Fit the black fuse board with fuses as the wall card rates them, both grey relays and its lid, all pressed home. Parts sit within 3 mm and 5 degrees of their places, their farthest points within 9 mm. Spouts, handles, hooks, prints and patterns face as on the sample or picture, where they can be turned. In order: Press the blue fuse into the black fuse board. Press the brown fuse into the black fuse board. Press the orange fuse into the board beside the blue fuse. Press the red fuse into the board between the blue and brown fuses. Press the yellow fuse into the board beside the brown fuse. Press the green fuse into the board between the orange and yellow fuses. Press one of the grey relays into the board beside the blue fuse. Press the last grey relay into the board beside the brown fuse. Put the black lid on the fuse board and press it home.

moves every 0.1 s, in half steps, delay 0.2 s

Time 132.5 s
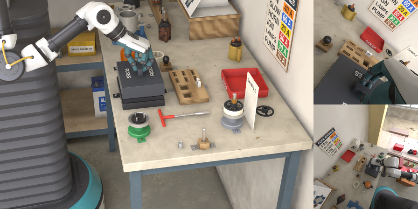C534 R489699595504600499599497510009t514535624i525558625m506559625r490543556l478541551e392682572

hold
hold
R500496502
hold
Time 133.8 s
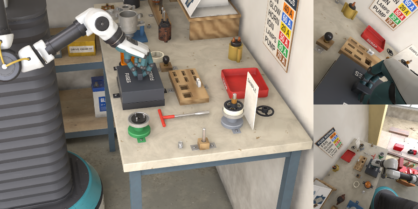C534 R489703595506600498599494510009t514535624i525558625m506559625r490543556l478541551e390683575

R500490502
R500488502
hold
R499488504
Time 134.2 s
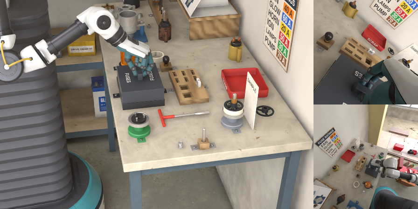C534 R489703595503600499599497510009t514535624i525558625m506559625r490543556l478541551e391683574

hold
hold
R500492502t504529487i497487495m499485493
R500496502t500501500i500499500m500499500
Rt500498500i500502500m500502500
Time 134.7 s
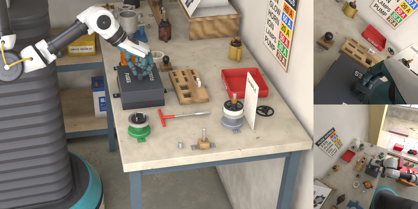C534 R489703595503600498599497510009t514535624i525558625m506559626r490543556l478541551e391683574

Rt500497500i500504500m500504500
Rt500490499i500510499m500510499r500499502l500499502
R500498502t501477499i499523500m500521499r500498506l500499504
R500490502t501469500i499531500m500529499r500498506l500499503
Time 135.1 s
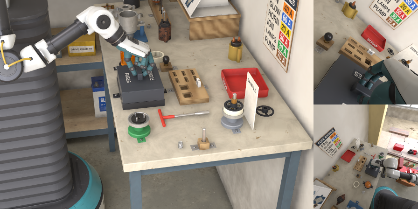C534 R489703595504600498599496510016t514531624i525562625m506563626r490543556l478541551e391683574

R500476502t501466500i499532501m500534500r500497504l501499505
R500454500t500476499i499521500m500525500r500499504
R503436495i500511498r500501503l501499504
R509426479i500504499r500501503l500500502
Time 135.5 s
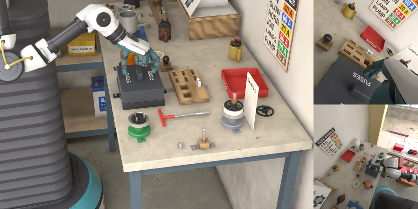C534 R489700595504600498599496510089t515495625i524599626m506598626r490540562l479540556e391682573

R516426467i500503499
R516436465l500500501
R515450469
R510468482
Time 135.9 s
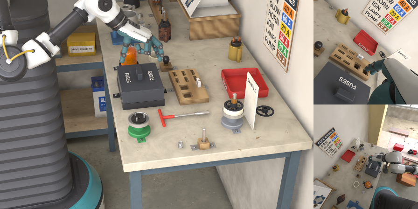C534 R491686590504600498599496510096t515488623i524606624m506606626r490540565l479539559e398674559

R506478491
R502488498
hold
hold
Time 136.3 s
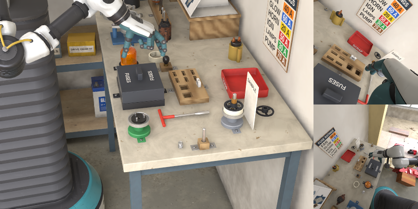C534 R493680586504600498599497510096t515488623i524606624m506606626r490540566l479539560e401660545

hold
hold
hold
hold
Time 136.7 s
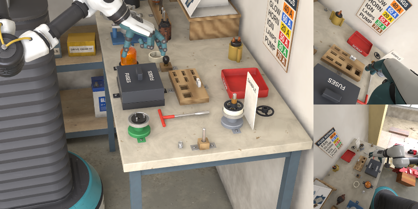C534 R493680585504600499599497510096t515488623i524606624m506606626r490540566l479539560e401658544

hold
hold
hold
hold
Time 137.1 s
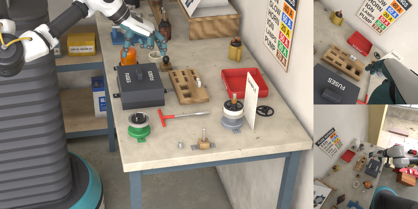C534 R493680585504600499599497510096t515488623i524606624m506606626r490540566l479539560e401658544

done
